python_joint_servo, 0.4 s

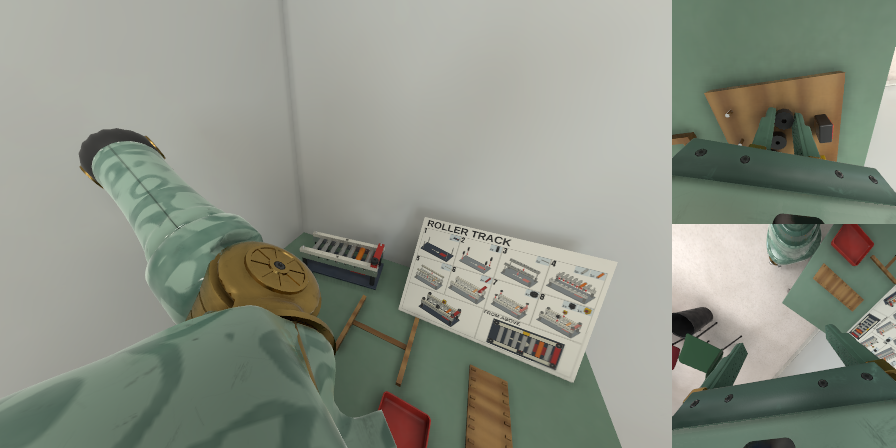R joints 147 35 -99 96 -96 133 -165, 379 -161 1319, 0 0 -100, 0 100 0, 110. L joints 63 129 -133 129 -140 30 -58, 8 485 832, 0 0 -100, -93 -36 0, 24. Torso joints 345. Base. Head 72 32. Camera 91 85 1404, 27 81 -53, 95 -31 0
right.servo_j([2.559, 0.608, -1.728, 1.673, -1.677, 2.328, -2.887])
right.gripper.move(0.110)
left.servo_j([1.100, 2.254, -2.318, 2.260, -2.444, 0.520, -1.017])
left.gripper.move(0.024)
torso.move(0.345)
base.move(0.000, 0.000, 0.000)
head.move(1.252, 0.553)

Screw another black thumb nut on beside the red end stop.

left.servo_j([0.984, 2.307, -2.189, 2.312, -2.316, 0.506, -1.037])
left.gripper.move(0.000)
head.move(1.251, 0.553)
